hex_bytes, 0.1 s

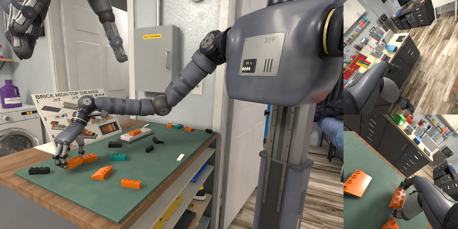R -362 323 673, 0 100 -1, -37 -1 -93, 58, tips 15 11 124, 23 85 125, 6 85 125, -10 40 63, -21 39 57. L -126 -26 274, 0 100 0, 84 0 55, 96, tips 15 12 123, 21 -106 124, 4 -106 125, -13 -107 122, -28 -104 102. Base. Camera 371, 0 21 98, 100 -2 0

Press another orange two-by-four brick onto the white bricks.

7F26DA7AD7F08128188AF7FF7D180780580E80A8008118008008008008008077F2800800800800800800000800800800800800800800800800800800800800800800800800800
